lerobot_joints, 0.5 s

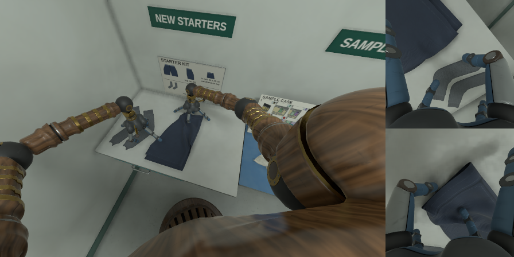R joints 35 57 -88 56 63 -75 -117, 781 -291 823, -3 2 -100, -77 63 3, 86, tips 0 -53 179, 146 0 157, 0 53 179, -146 0 157. L joints 33 72 -104 90 71 -76 17, 685 104 940, 0 0 -100, -71 70 0, 89, tips 0 54 179, 146 0 157, 0 -55 179, -146 0 157. Torso joints 507. Base. Head -22 56. Camera 106 -27 1739, 51 -21 -83, -38 -93 0
{"right_j1.pos": 35.4, "right_j2.pos": 57.4, "right_j3.pos": -88.2, "right_j4.pos": 56.2, "right_j5.pos": 62.8, "right_j6.pos": -74.5, "right_j7.pos": -116.8, "right_grip.pos": 44, "right_thumb_x.pos": 0.0, "right_thumb_y.pos": -53.0, "right_thumb_z.pos": 178.8, "right_index_x.pos": 146.1, "right_index_y.pos": 0.0, "right_index_z.pos": 157.5, "right_middle_x.pos": -0.1, "right_middle_y.pos": 52.9, "right_middle_z.pos": 178.6, "right_ring_x.pos": -146.2, "right_ring_y.pos": 0.0, "right_ring_z.pos": 157.3, "left_j1.pos": 33.1, "left_j2.pos": 71.8, "left_j3.pos": -104.3, "left_j4.pos": 90.3, "left_j5.pos": 70.9, "left_j6.pos": -76.3, "left_j7.pos": 17.4, "left_grip.pos": 46, "left_thumb_x.pos": 0.0, "left_thumb_y.pos": 54.4, "left_thumb_z.pos": 179.1, "left_index_x.pos": 146.2, "left_index_y.pos": 0.0, "left_index_z.pos": 157.4, "left_middle_x.pos": 0.3, "left_middle_y.pos": -54.5, "left_middle_z.pos": 178.9, "left_ring_x.pos": -146.1, "left_ring_y.pos": 0.0, "left_ring_z.pos": 157.5, "t1.pos": 506.9, "forward.pos": 0.0, "left.pos": 0.0, "turn_left.pos": 0.0, "pan.pos": -22.0, "tilt.pos": 56.1}

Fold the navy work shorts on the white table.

{"right_j1.pos": 35.4, "right_j2.pos": 57.0, "right_j3.pos": -88.0, "right_j4.pos": 55.7, "right_j5.pos": 63.0, "right_j6.pos": -74.0, "right_j7.pos": -117.4, "right_grip.pos": 44, "right_thumb_x.pos": 0.0, "right_thumb_y.pos": -53.1, "right_thumb_z.pos": 178.8, "right_index_x.pos": 146.0, "right_index_y.pos": 0.0, "right_index_z.pos": 156.9, "right_middle_x.pos": -0.1, "right_middle_y.pos": 53.0, "right_middle_z.pos": 178.5, "right_ring_x.pos": -146.2, "right_ring_y.pos": 0.0, "right_ring_z.pos": 157.1, "left_j1.pos": 33.1, "left_j2.pos": 71.8, "left_j3.pos": -104.3, "left_j4.pos": 90.3, "left_j5.pos": 70.9, "left_j6.pos": -76.3, "left_j7.pos": 17.4, "left_grip.pos": 46, "left_thumb_x.pos": 0.0, "left_thumb_y.pos": 54.5, "left_thumb_z.pos": 179.1, "left_index_x.pos": 146.2, "left_index_y.pos": 0.0, "left_index_z.pos": 157.6, "left_middle_x.pos": 0.1, "left_middle_y.pos": -54.7, "left_middle_z.pos": 178.8, "left_ring_x.pos": -146.2, "left_ring_y.pos": 0.0, "left_ring_z.pos": 157.6, "t1.pos": 506.9, "forward.pos": 0.0, "left.pos": 0.0, "turn_left.pos": 0.0, "pan.pos": -22.0, "tilt.pos": 56.1}
